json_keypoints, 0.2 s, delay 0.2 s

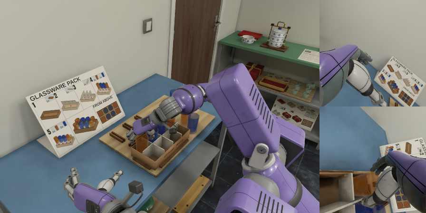R 582 -26 112, 23 -27 -93, 75 66 0, 69, tips 15 5 125, 24 88 126, 6 89 126, -10 41 61. L 484 338 317, 52 -79 -33, -84 -54 -5, 96, tips 15 12 123, 21 -106 124, 4 -106 125, -13 -107 122. Base. Camera 152 630 815, 39 -73 -56, -87 -49 3
{"right": {"points": [553.8, 6.9, 223.9, 548.6, -54.8, 112.0, 615.1, 3.6, 111.7], "thumb": [15.2, 5.1, 124.6], "index": [24.2, 88.4, 125.7], "middle": [6.3, 88.7, 126.0], "ring": [-9.9, 40.8, 61.1]}, "left": {"points": [421.6, 432.8, 356.4, 435.4, 307.0, 314.6, 533.1, 369.4, 320.1], "thumb": [15.0, 12.0, 123.1], "index": [21.1, -105.6, 124.2], "middle": [4.0, -106.2, 125.3], "ring": [-12.6, -106.9, 121.5]}, "base": [0.0, 0.0, 0.000]}

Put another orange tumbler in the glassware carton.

{"right": {"points": [549.7, -9.9, 263.1, 543.9, -71.6, 151.0, 611.0, -12.6, 150.8], "thumb": [15.3, 5.2, 124.5], "index": [24.2, 89.0, 125.7], "middle": [6.3, 89.4, 125.9], "ring": [-9.8, 39.9, 65.6]}, "left": {"points": [421.5, 432.8, 356.4, 435.3, 307.0, 314.6, 533.0, 369.4, 320.1]}, "base": [-0.1, -0.2, 0.000]}
